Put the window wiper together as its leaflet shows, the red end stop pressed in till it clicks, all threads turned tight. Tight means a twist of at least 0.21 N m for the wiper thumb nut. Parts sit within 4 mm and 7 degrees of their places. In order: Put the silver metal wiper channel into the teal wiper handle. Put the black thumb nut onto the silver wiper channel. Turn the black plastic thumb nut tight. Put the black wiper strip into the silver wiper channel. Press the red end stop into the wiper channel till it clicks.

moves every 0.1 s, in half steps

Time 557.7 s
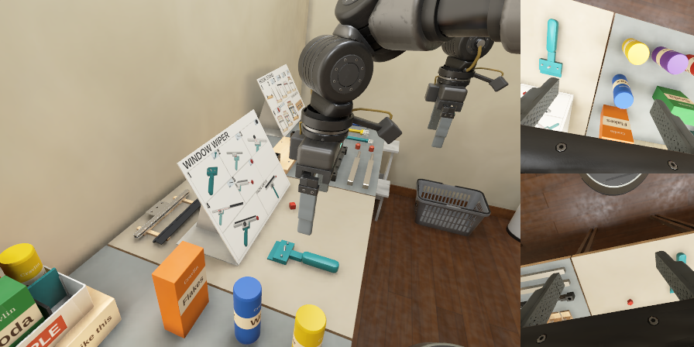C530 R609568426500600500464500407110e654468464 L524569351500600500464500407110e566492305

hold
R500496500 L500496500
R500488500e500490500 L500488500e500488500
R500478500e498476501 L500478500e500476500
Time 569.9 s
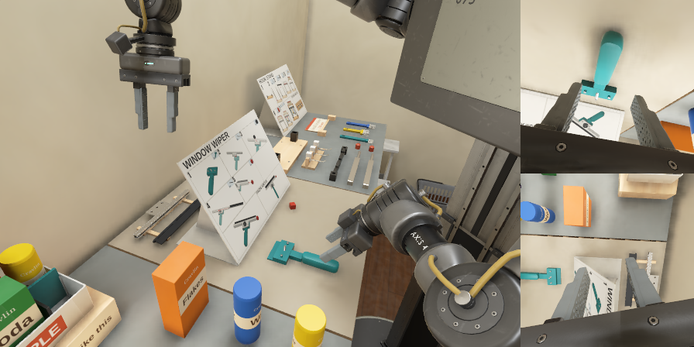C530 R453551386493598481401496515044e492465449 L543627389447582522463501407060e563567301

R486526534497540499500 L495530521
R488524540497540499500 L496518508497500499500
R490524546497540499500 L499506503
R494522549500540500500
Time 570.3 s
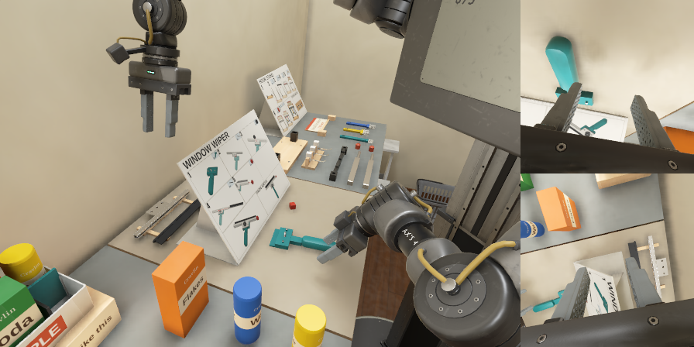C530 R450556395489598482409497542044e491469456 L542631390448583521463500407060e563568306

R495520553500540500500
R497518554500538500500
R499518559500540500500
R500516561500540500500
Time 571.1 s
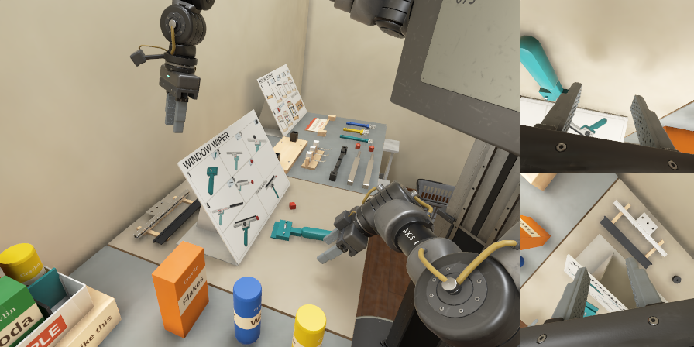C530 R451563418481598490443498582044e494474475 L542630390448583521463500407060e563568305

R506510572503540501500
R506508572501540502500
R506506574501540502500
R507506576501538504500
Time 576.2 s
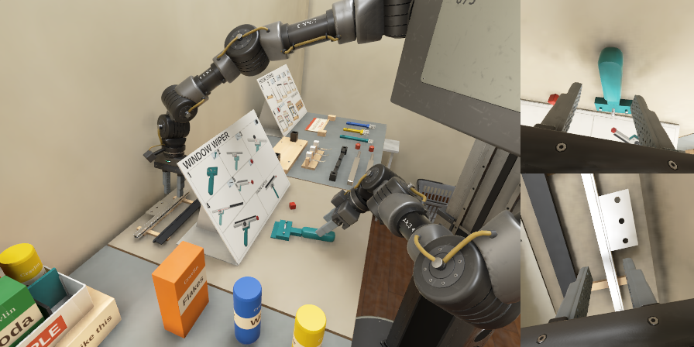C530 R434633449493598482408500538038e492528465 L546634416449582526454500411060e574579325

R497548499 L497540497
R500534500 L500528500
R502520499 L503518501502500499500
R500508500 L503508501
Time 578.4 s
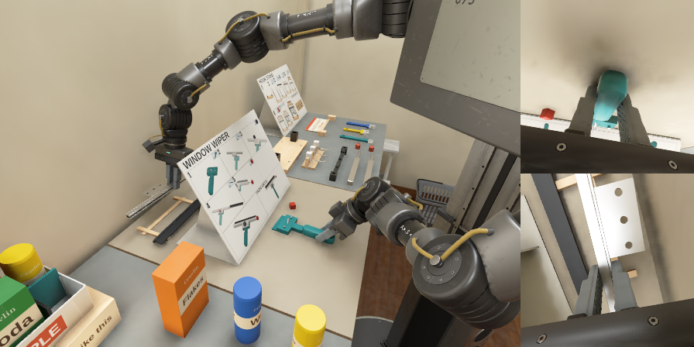C530 R435624447490598481411499545013e492519474 L546641416450582526454501411025e574579325

R525388474494524500500 L505500473
R526388472494526500500 L506500462500502500500
R528390471491528499500 L508500451
R529388469491530499500 L510500442
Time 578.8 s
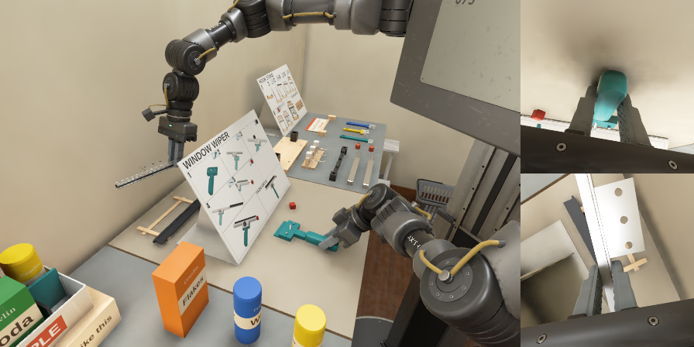C530 R441599441485597479422502563013e496505487 L547641407450582527453500412025e574578318

R533392467490532497500 L512500437e491486442
R537394466490532497500 L511500435e488482441
R538396464490534495500 L509500435e491482442
R539398461490536495500 L511500439500502500500e492482446
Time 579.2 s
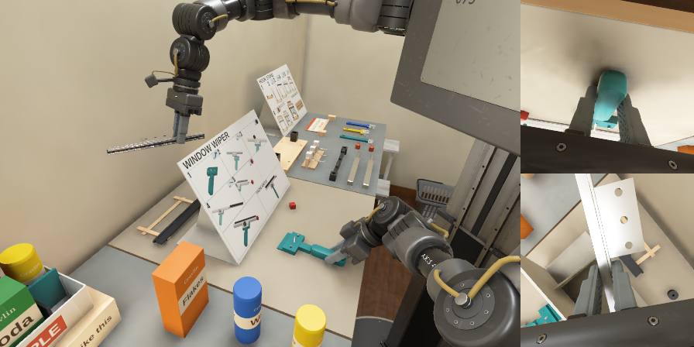C530 R448577435481595476439508579013e500496495 L549641394450582527453501412025e572575306

R543402460489538493500 L511500447
R547410458489538493500 L508500455
R549420458489536491500 L507500470
R551428457486536490500e503466497 L504500480
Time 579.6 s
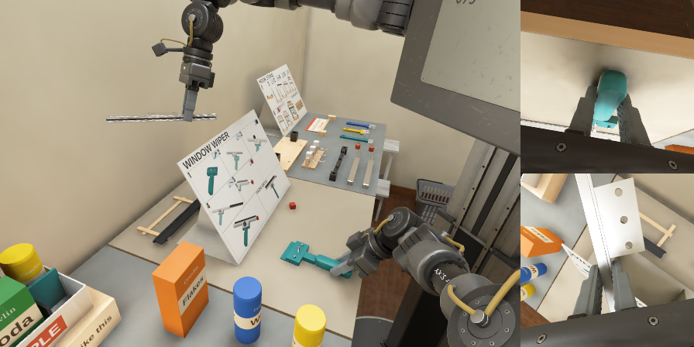C530 R458559426479594474462516591013e502489497 L551641386450582527452501412025e571572298

R551440457487536487500e499468492 L501500491
R551450457489538487500e495474487
R552458455489538487500e493476481
R553468456488536485500e496472482
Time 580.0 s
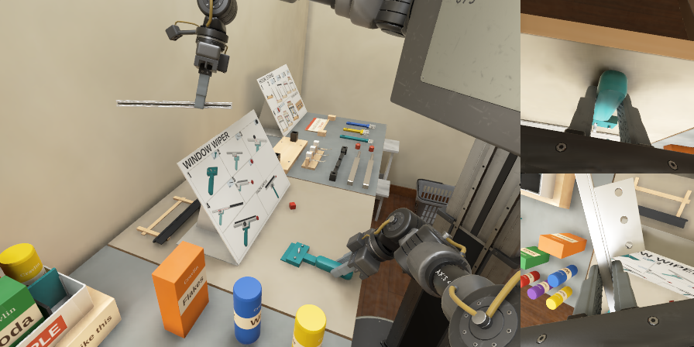C530 R468549417480594472489526596013e501483494 L551641385450582527453500412025e570572297

R555478458490536484500e495468479
R556486460492536484500e492474475
R554494460492536484500e490480470
R552500461492536482500
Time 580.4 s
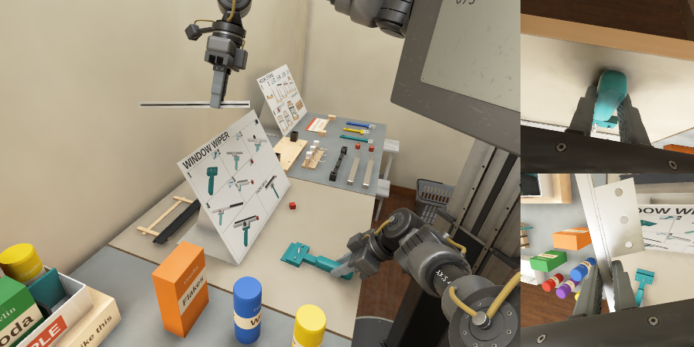C530 R479547409483594471517532593013e499477489 L551641385450582527453500412025e570572297

R551506463493534481500
R552512465496536482500
R550520466496536482500
R548526469498536482500
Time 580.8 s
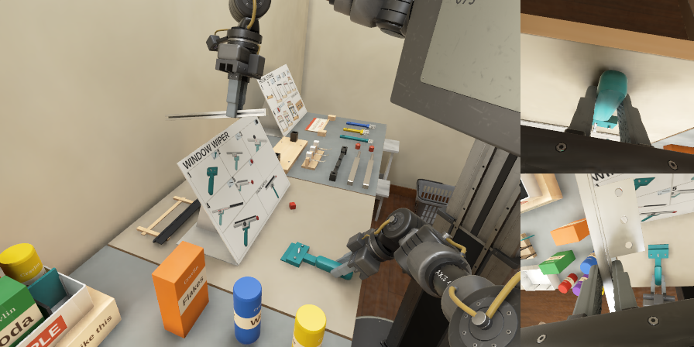C530 R489550402488595472543531585013e496477482 L551641385450582527453500412025e570572297

R545530472498536482500
R543534472500536483500
R543540477500536483500
R539542478502536482500
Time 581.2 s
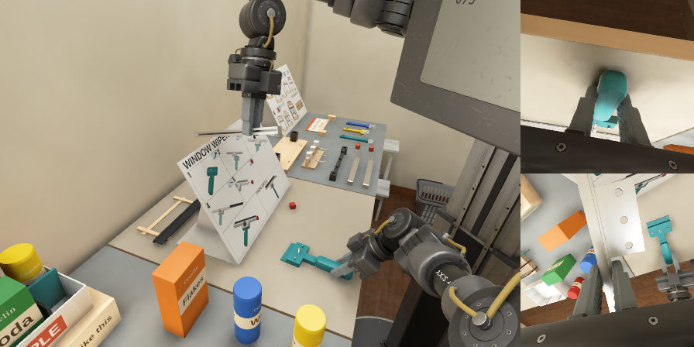C530 R498558396493596474567524570013e492480474 L551641385450582527453500412025e570572297

R538544483503536484500
R535548484506536485500e484518453
R531552487507536485500e484524455
R528554490507536485500e488528453
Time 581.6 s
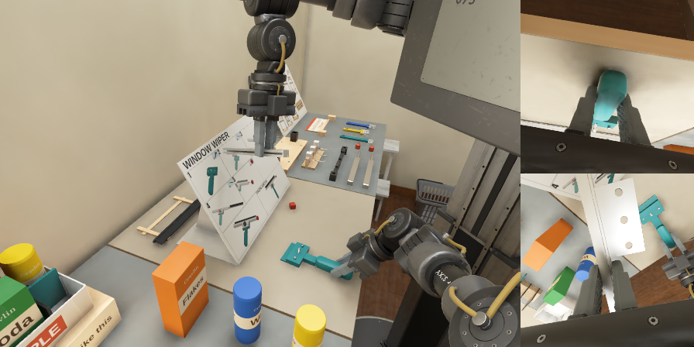C530 R504568393498598479585513551013e489484464 L551641385450583527453500412025e570572297

R526556495508536487500
R523558499511536488500
R519560500511536490500
R518562502514536491500
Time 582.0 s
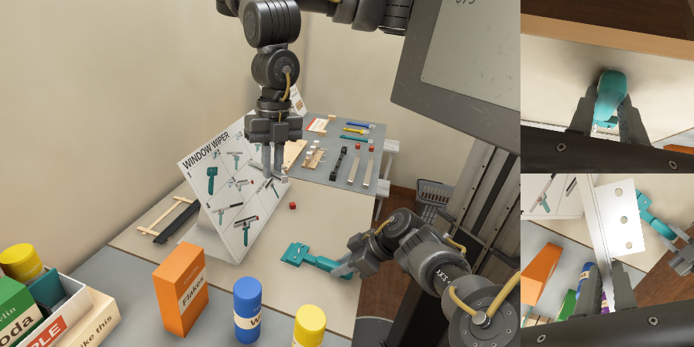C530 R508579393501599486595503531013e486492456 L551641385450582527453500412025e570572297

R516564505514536491500
R513564506514538491500
R511568509514538493500
R510568511515536495500
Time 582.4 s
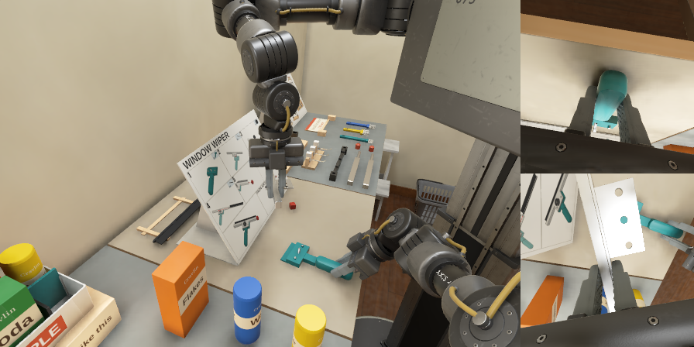C530 R511594394505600496600495502013e485502449 L551641385450582527453500412025e570572297

R509570514518536496500e502546468
R506572513518536498500e504546463
R505576515518534498500e506550468
R503576516518534498500
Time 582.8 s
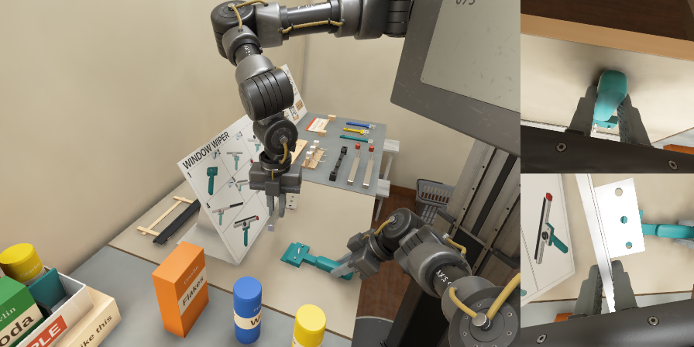C530 R513610397508599507597494476013e486512443 L551641385450583527453500412025e570572297

R501576516517532500500
R501574516515530501500
R501568515513524502500
R500560513511520502500
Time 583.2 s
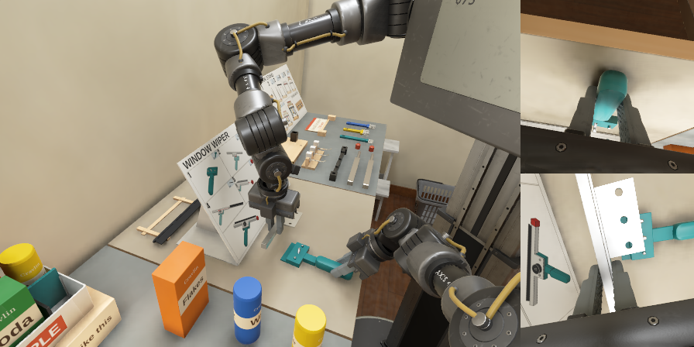C530 R513623400510598515591497459013e489524438 L551641385450583527453500412025e570572297

R499548509509512501500
R500538506504506501500
R501520502
hold
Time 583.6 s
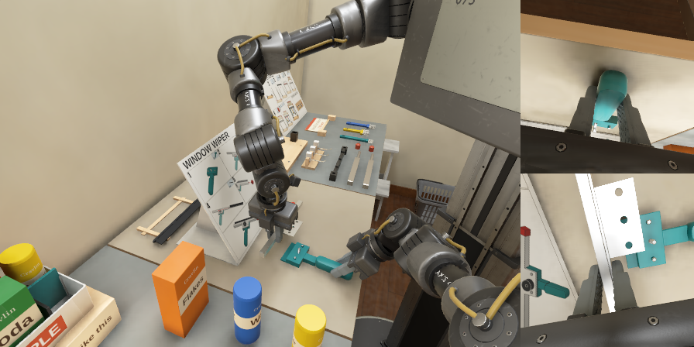C530 R513631401510598518588500453013e491530436 L551641385450583527453500412025e570572297

hold
hold
R500498500502502499500
R504502488
R511510464501502502500e507504459
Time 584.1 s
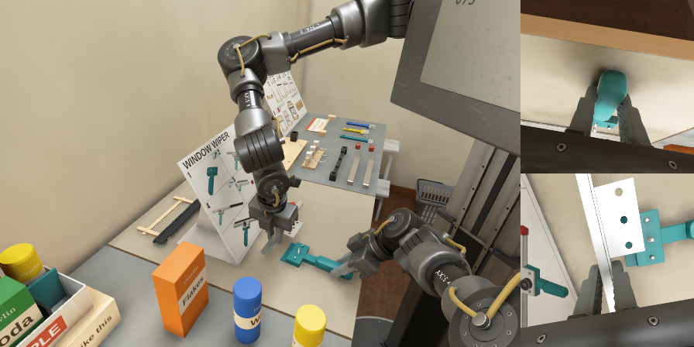C530 R513632400510598519588500452013e491530435 L551641386450583527453500412025e570572297

R517518450
R517522452
R514522466
R506518481
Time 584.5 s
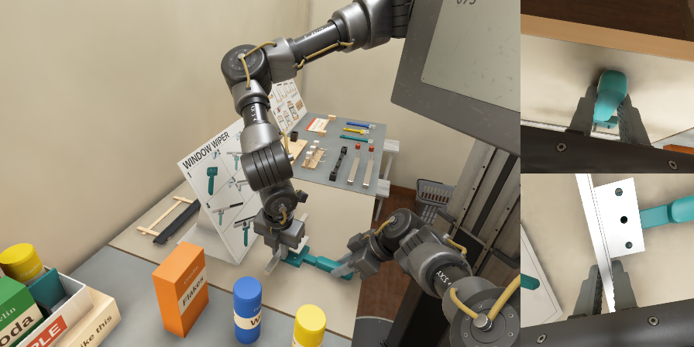C530 R516636391509598519588501452013e494533426 L551641385450582527453501412025e571572297

R504512492
R501506497
hold
hold
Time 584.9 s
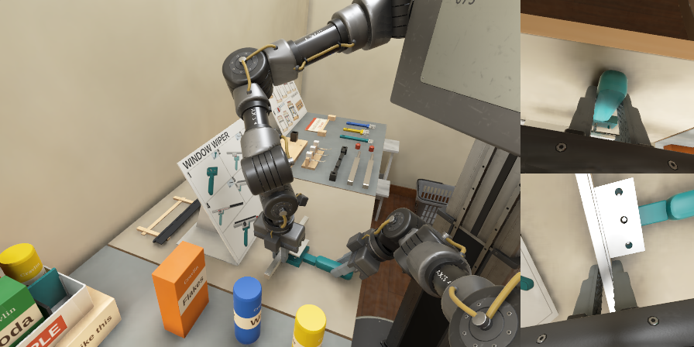C530 R516637390509598518588501452013e495535424 L551641385450583527453501412025e571572297

hold
R503502501
R503506501499500498500
R503510501
R500510500
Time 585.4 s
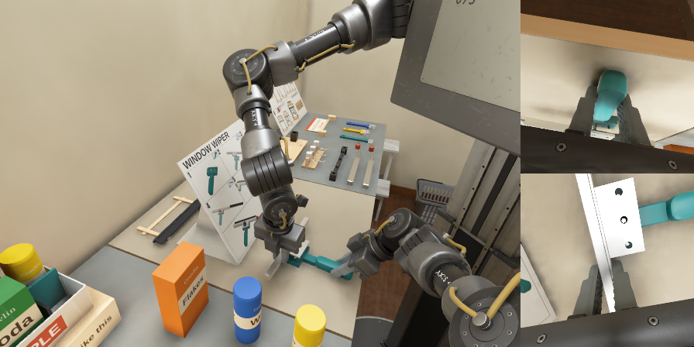C530 R516638390510598518588500452013e495535425 L551641385450583527453500412025e571572297

R500512500
R500512500
R502512499
R502510499
